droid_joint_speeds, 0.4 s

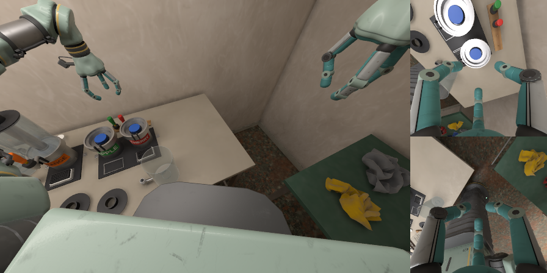R joints 126 50 -87 109 -112 142 -25, 384 -251 1352, 0 0 -100, -82 -58 0, 32, tips 0 -24 147, 20 12 146, -21 12 146. L joints 109 55 -108 68 -115 111 10, 549 469 1171, 0 0 -100, 83 56 0, 68, tips 0 42 147, 36 -21 146, -36 -21 147. Torso joints 502. Base. Camera 99 8 1528, 58 6 -81, 10 -100 0

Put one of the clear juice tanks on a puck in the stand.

[0.00, 0.00, 0.00, 0.00, 0.00, 0.00, 0.00, 0.78, 0.000, 0.000, 0.000, 0.000, 0.000, 0.000, 0.000, 0.000, 0.000, 0.25, -0.15, -0.10, -0.34, -0.10, 0.34, 0.22, 0.52, 0.000, 0.000, 0.000, 0.000, 0.000, 0.000, 0.000, 0.000, 0.000, 0.000, 0.000, 0.000, 0.000]
